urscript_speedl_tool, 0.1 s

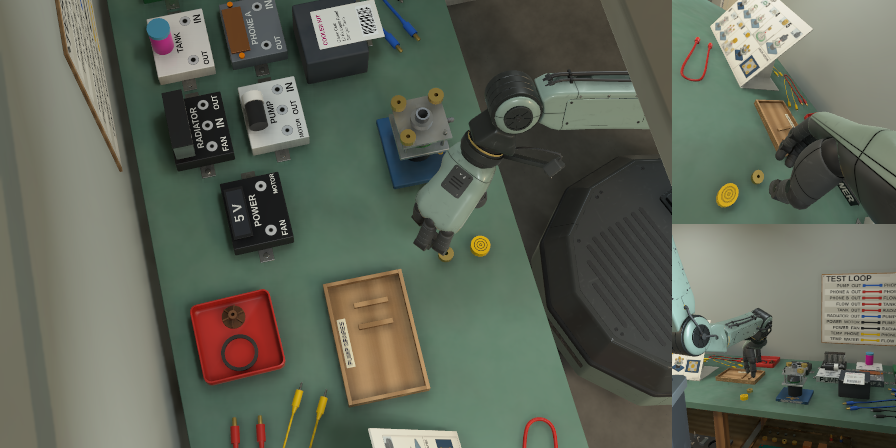R 190 1495 553, 0 100 1, -67 1 -74, 30, tips 19 31 149, 31 81 150, 8 80 150, -14 48 79. Base. Camera 1591, 1 94 35, 100 -1 0

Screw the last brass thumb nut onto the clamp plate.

speedl(in_tool([0.025, 0.014, 0.087, -0.03, -0.02, -0.26]), a=5)
rq_move(188)
set_thumb([0.000, 0.000, 0.000])
set_index([0.000, 0.000, 0.000])
set_middle([0.000, 0.000, 0.000])
set_ring([0.000, 0.000, 0.000])
set_base([0.000, 0.000, 0.00])
